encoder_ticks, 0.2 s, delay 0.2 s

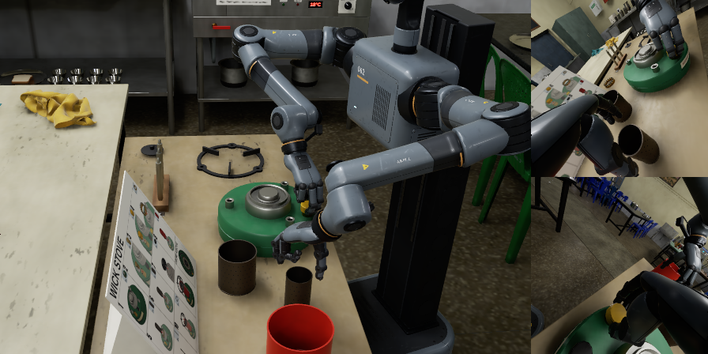R joints 85 42 -89 126 73 -39 16, 367 130 102, -2 -1 -100, -1 100 -1, 28, tips 14 23 123, 25 68 125, 6 67 125, -14 42 56. L joints 85 103 -98 108 135 -47 -59, 506 376 128, 1 0 -100, -51 86 -1, 76, tips 17 0 124, 28 -93 125, 6 -93 125, -13 -40 67. Torso joints 574. Camera 1022 1335 976, -35 -79 -51, -92 39 4
3010,2529,1038,3483,2881,1601,2228,28,14,23,123,25,68,125,6,67,125,-14,42,56,3016,3225,938,3278,3585,1513,1376,76,17,0,124,28,-93,125,6,-93,125,-13,-40,67,574

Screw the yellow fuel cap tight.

2878,2460,1058,3552,2444,1256,2891,13,20,47,116,24,52,121,6,55,120,-13,42,57,2984,3225,968,3280,3581,1516,1378,76,17,-1,124,27,-93,125,6,-93,124,-13,-40,66,576
